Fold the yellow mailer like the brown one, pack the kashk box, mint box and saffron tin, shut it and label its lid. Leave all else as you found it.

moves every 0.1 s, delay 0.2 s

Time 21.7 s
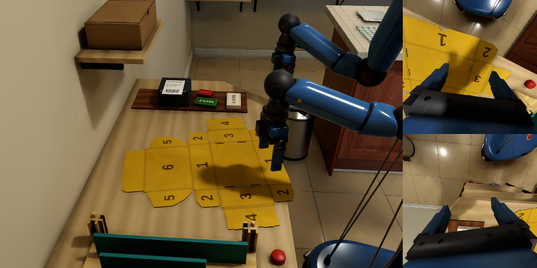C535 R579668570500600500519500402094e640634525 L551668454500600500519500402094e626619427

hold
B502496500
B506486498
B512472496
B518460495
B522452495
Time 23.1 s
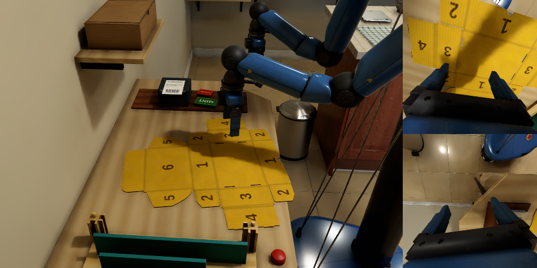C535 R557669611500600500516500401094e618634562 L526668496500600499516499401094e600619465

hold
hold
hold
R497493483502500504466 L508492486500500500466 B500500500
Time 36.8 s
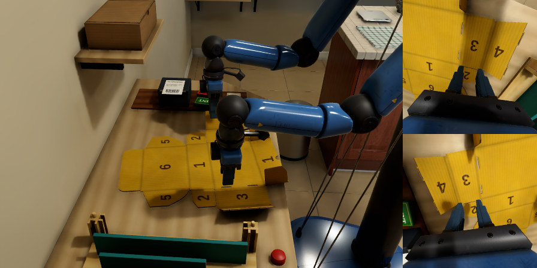C535 R510671515502599487508487401030e586623542 L517671436499599513509513401030e597619439

R491524500 L490524498497500501500
R497514500501500501500 L496513499
hold
L501500500
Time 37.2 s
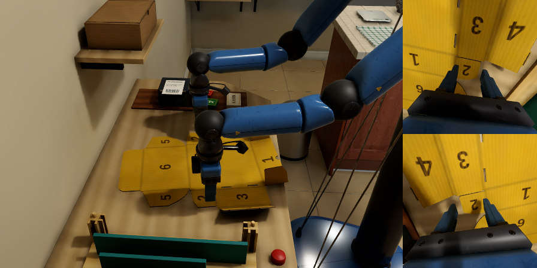C535 R501684514501600492508492401060e577616539 L507684435500600508509508401059e586611439

hold
hold
hold
R497510499500499500500 L497510500
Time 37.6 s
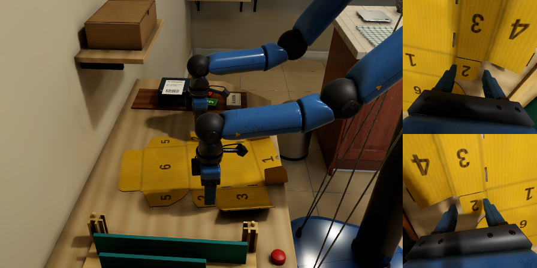C535 R500685514501600493508493401060e577616538 L507685435499600507509507401060e586611439

R495518497501499500500 L495518500
R496516497 L497516501
R498510498 L499510501
R501505498 L500505502
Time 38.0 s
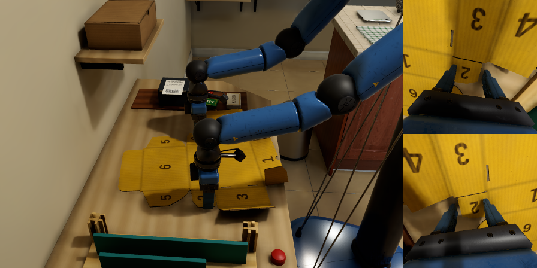C535 R499690513501600493509493401060e574614538 L506689435499600507509507401060e583608439

R501503496 L500503504
R501503495 L499503506
R501502494 L499502506
R501497494 L499497506
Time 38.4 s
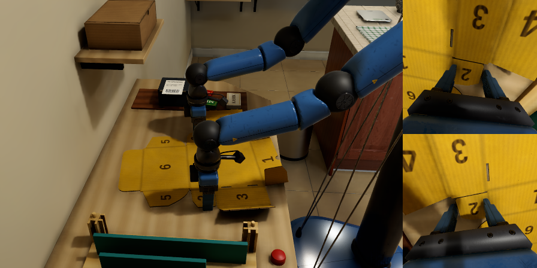C535 R499691513500600494509494401061e573613537 L506691436499600506509506401061e581606439

R501492496 L500492504
R501487495 L500488505
R501486493498500500495 L500486506501500500495
R502486492 L501486507
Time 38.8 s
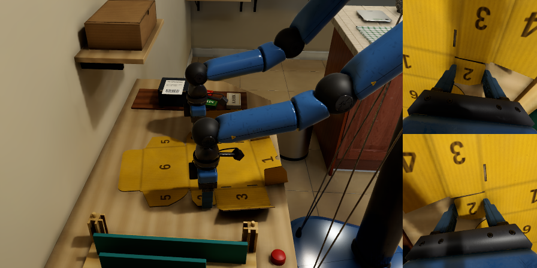C535 R499689512501600495509495401061e574613536 L506689437499600506509506401061e583607440

R502485492498499500484 L501486508502500500485
R501485489 L500486511
R502487485496499500488 L499487515504501500488
R502488484493500499500 L499489516507500500500
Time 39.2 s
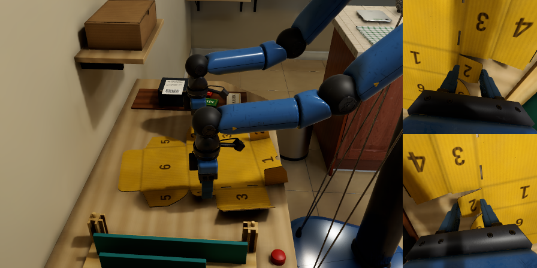C535 R499682511500600495509495401047e575614536 L506681438499600505510505401048e584609441

R502492480491500498493 L499492519509500500492
R502495478491500498500 L499495522510500500500
R503499475490500499500 L498499525510500500500
R503504472490500499500 L498504527510500500500
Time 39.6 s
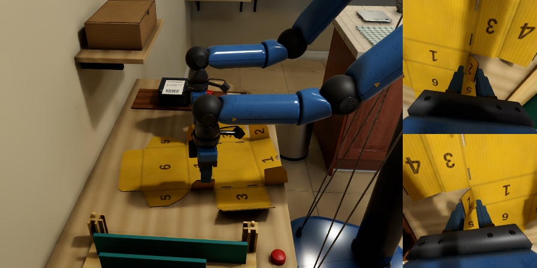C535 R500675505501599487509487401030e575614536 L505674444498599513509513401030e585610442

R503510470491500498500 L498510529509500500500
R503518472492500498500 L498517527508500500500
R503523477493500499500 L498523523507500500500
R501524483494500500500 L498524517506500500500
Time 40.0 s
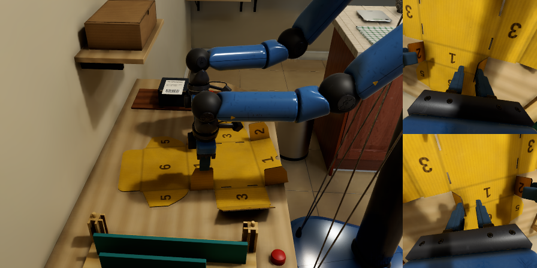C535 R501674492502597474509474404029e575613534 L504674456497597526509526404029e584610443

R500518488495500500500 L498518512505500501500
R501515493 L501515507503500501500
R502513497499500500500 L502513503
R502508499 L501507501
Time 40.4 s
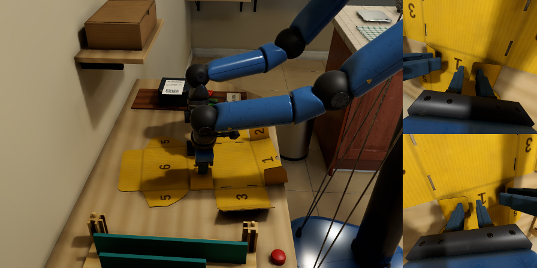C535 R501684486503594467509467406030e574612532 L503684463497594534509534406030e583608445

hold
L500501500
R500500500
hold
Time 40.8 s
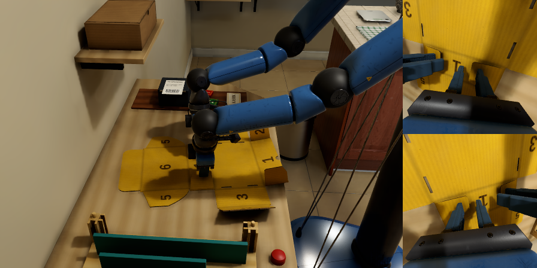C535 R502687485503594466509466406030e572611531 L503687463497594534509534406030e581606445

hold
R500479502 L500479498
R500460504500499500500 L502459498500501500530
R501462507500496501500 L510461502499505501500
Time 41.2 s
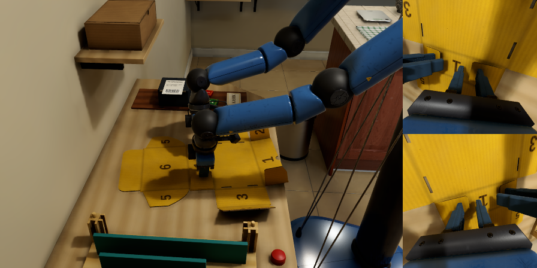C535 R502686485503594467509466406030e572611531 L504686463497594534509534406030e581607445

R503473509501492502500 L518472506498510502500
R503484509502487502500 L521485509497514502500
R502494508503484502500 L521496511496517503500
R501499507503483503500 L521501511496518503500
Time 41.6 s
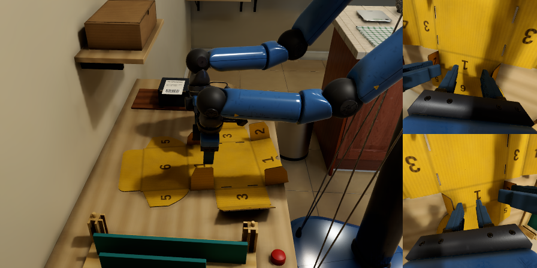C535 R502671488504595468518468407030e575614533 L508671464498595532498532405059e589614445

R502499507503482503500 L522502510496518503500
R502499507503482503500 L522501510496517503500
R503499507503483503500 L522500511496517503500
R503499507503483504500 L522500511496518503500
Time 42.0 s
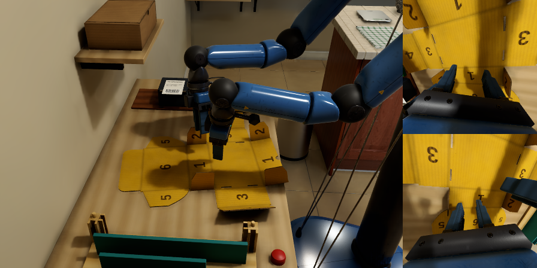C535 R503670492508596474544473414030e574613533 L518671469501597526471525408060e596619449

R502500507503483504500 L522501511496518503500
R502500507503483503500 L521501510496517503500
R502500507503483503500 L521501510496517503500
R503500507503483503500 L521501510496518503500
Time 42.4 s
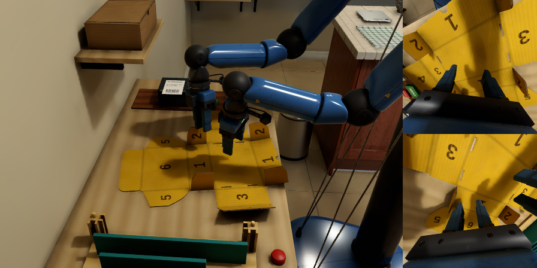C535 R504670495509598480566480428030e574613533 L528671474502598519446517418060e604624452

R504500506503483503540 L521501510496517503500
R504500505502483503540 L521501511496517503500
R505501505502483503540 L521500511496518503500
R506501504503483504540 L520500511496517503500
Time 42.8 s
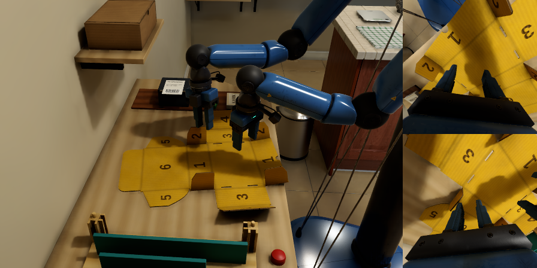C535 R505670498508599487584486447030e575614533 L537671478501599512425509434060e612628454

R506502502503483504540 L520501510496517503500
R506501500503483503538 L521501510496518503500
R506501499503483503500 L521500510496518503500
R505501498503483503500 L520500510496517503500
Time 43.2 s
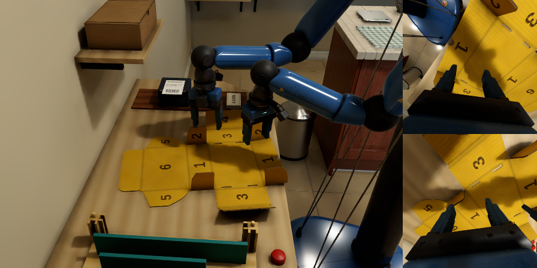C535 R507671499506600493595492471070e578616532 L546672483499600506410501457060e620630455

R505502498503483503500 L519501510497516503500
R505502499503483504500 L517501509497514503500
R505501499503484503500 L515500508497512502500
R503500499502490502500 L509500505498507501500
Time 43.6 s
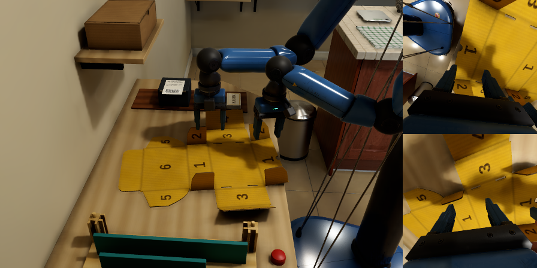C535 R510672499502600498600498497072e581618531 L555672488495600501402495482060e628633455

hold
hold
hold
hold
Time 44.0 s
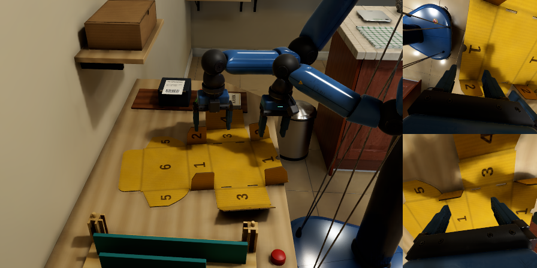C535 R511672498499600501600500510093e584619531 L558672489493600499401493491060e631633455

hold
hold
R502520500499500499500 L501519500500501500500
R503540499 L502538500
R502541500 L501537500
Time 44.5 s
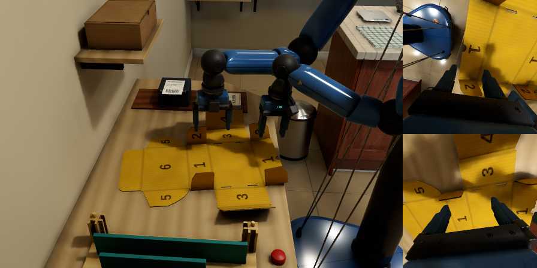C535 R511672498500600501600500510093e584619531 L558672489493600499401493490060e631633455

R500532500 L500527500
R500523500 L499518500
R501514500 L499511500
R501508500 L495504499
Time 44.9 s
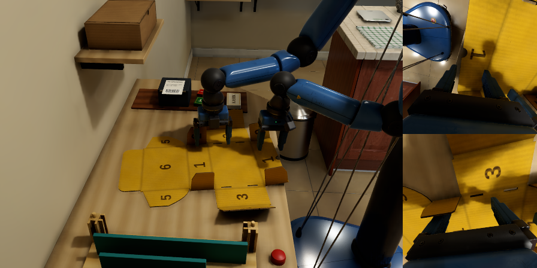C535 R511688498501600500600499510093e583619531 L558687489493600499401493491060e633634454

R501509500 L490499499501500501500
L489492499500500503500
L490486499500500505496
L487483499500500506500
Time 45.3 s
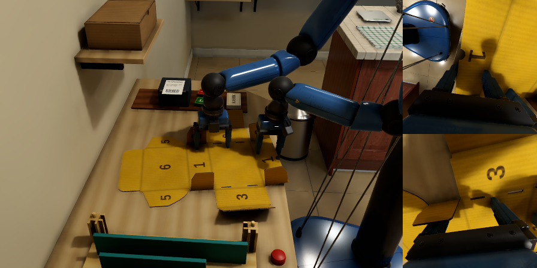C535 R511691498500600500600500510093e582618530 L556689489492600500401492491060e632633454

L484483499500500505489
L480484499500500504500
L477486499500500503488
L477489499
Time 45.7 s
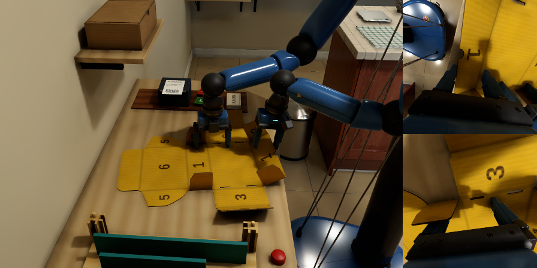C535 R511691498500600500600500509093e582618530 L553683489487599499401487491052e632633454

L480492499500499501493
L483495499
L486500499500500500494
L492510499
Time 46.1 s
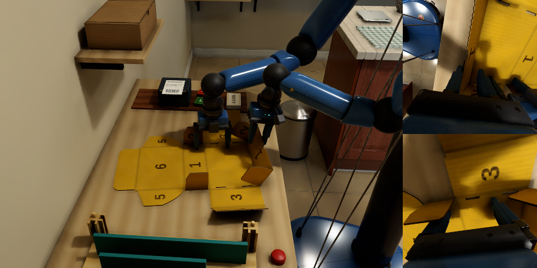C535 R511691498500600500600500510093e582618530 L546678488485599499402485491035e626632456

R502509501 L497521499500500500494
L500527500500499495500
L503536500500499489476
L503538500501500489500
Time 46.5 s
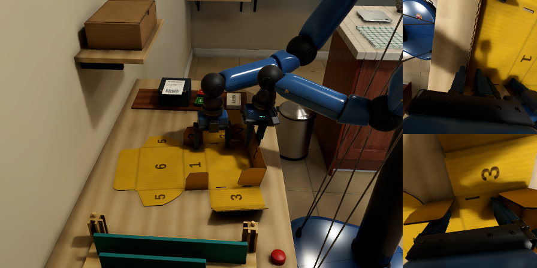C535 R511691498500600500600500510093e582618530 L543679488485599499402485492024e624631457

R491504500 L492504500500500500510
hold
hold
hold
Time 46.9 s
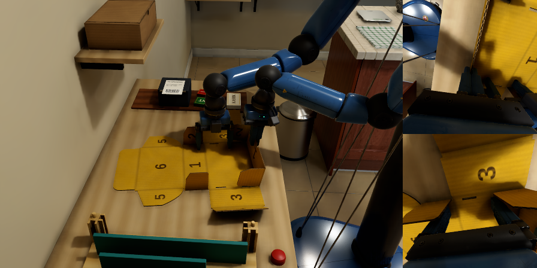C535 R512691498500600500600500510093e582617530 L544680488491600500401491492004e621631457

hold
hold
hold
hold
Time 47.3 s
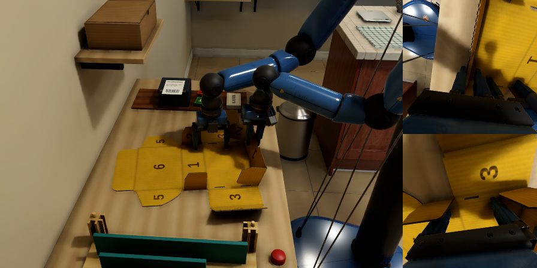C535 R510691498500600500600500510093e581617530 L543680489491600500401491492021e621631457

hold
hold
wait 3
R500508501 L498504499500500500503
R500512501500501500500 L497503499500500501500
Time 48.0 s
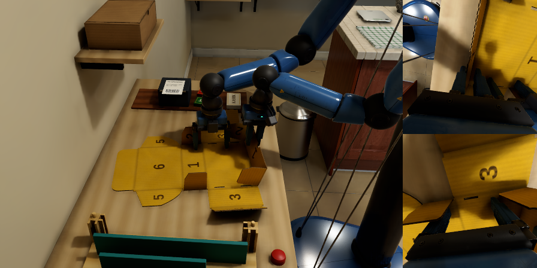C535 R510691498500600500600500510093e581617530 L543680489492600500401492492021e621630457

R499513501 L493499497499500503500
L488496496499500505500
L484496497499500505500
L484500498
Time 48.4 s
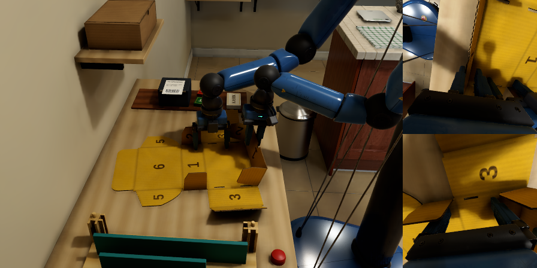C535 R510691498500600500600500509093e580616530 L543679488488599499401488492024e621630457

L489510499
L494521499500500499500
L496527499500500497497
L498527500501500495476
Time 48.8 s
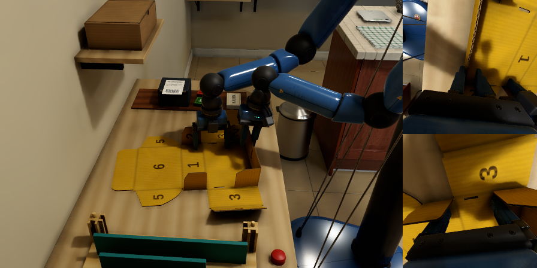C535 R510691498500600500600500509093e581617530 L539681488485599498401485492024e620630458

L502520500501500492500
L505512500501500489500
L501505500501500492500
hold
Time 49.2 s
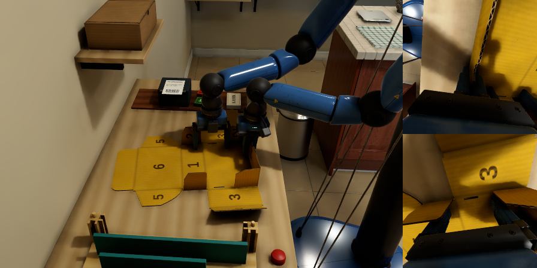C535 R510691498500600500600500509093e581617530 L541690488495600499400495492007e618629458

hold
R485506500500501500500
R470498500
R461491500500501501500
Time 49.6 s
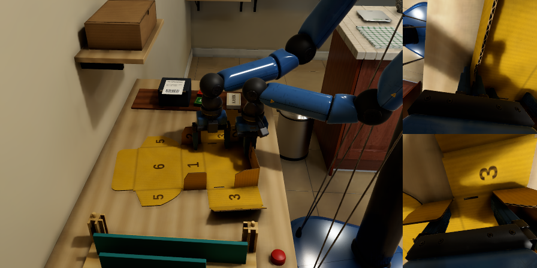C535 R510691498500600500600500509092e581617530 L541690488498600499400498492007e615628459

R464485501
R480485510
R496489518500500499500
R510494514
